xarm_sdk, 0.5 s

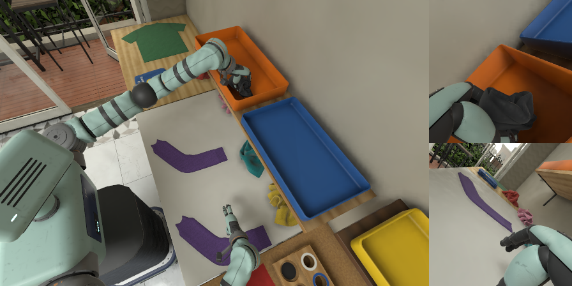R 513 -171 837, -1 28 -96, 28 92 26, 81, tips 12 -11 103, 18 88 105, 3 89 105. L 740 211 1134, 10 -3 -99, -99 0 -10, 15, tips 13 -25 105, 18 -52 106, 4 -52 106. Base. Camera 403 -276 1696, 21 46 -86, 91 -40 1
right.set_servo_cartesian([513.3, -170.9, 837.2, 164.6, -4.8, 164.3])
right.set_gripper_position(850)
right.move_thumb(12.5, -10.5, 103.2)
right.move_index(17.6, 88.0, 104.6)
right.move_middle(3.2, 89.2, 105.2)
left.set_servo_cartesian([740.5, 211.1, 1134.4, -174.2, -1.9, -90.4])
left.set_gripper_position(154)
left.move_thumb(13.2, -24.9, 104.7)
left.move_index(17.7, -51.9, 105.7)
left.move_middle(3.5, -52.4, 105.6)
base.move(0.0, 0.0, 0.0)

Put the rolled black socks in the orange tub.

right.set_servo_cartesian([513.4, -170.9, 837.2, 164.6, -4.8, 164.3])
right.set_gripper_position(849)
right.move_thumb(12.5, -10.5, 103.5)
right.move_index(17.5, 89.0, 104.6)
right.move_middle(3.2, 89.1, 105.2)
left.set_servo_cartesian([741.1, 211.5, 1126.2, -178.1, -3.0, -90.2])
left.set_gripper_position(4)
left.move_thumb(12.9, -29.0, 104.5)
left.move_index(17.7, -49.9, 105.3)
left.move_middle(3.7, -50.3, 104.6)
base.move(0.1, 0.0, 0.0)
